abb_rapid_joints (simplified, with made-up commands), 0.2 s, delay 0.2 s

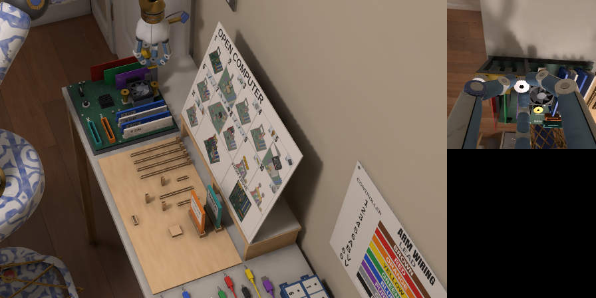R joints -44 55 -37 66 32 68 124, 596 245 110, 0 0 -100, -45 -90 0, 19, tips 0 -17 147, 16 5 146, -13 12 147. Torso joints 523. Base. Camera 121 -1083 1516, 29 55 -78, 91 -40 6
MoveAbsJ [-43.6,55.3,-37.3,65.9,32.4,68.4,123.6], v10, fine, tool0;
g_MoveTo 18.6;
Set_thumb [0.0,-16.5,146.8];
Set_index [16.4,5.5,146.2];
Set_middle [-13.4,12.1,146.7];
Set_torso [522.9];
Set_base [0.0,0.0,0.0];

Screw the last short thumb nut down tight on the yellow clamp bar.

MoveAbsJ [-43.6,55.3,-37.4,65.9,32.4,68.4,123.8], v10, fine, tool0;
g_MoveTo 24.7;
Set_thumb [0.0,-19.3,145.8];
Set_index [18.6,8.0,146.0];
Set_middle [-16.0,12.2,145.7];
Set_base [0.0,0.1,0.0];
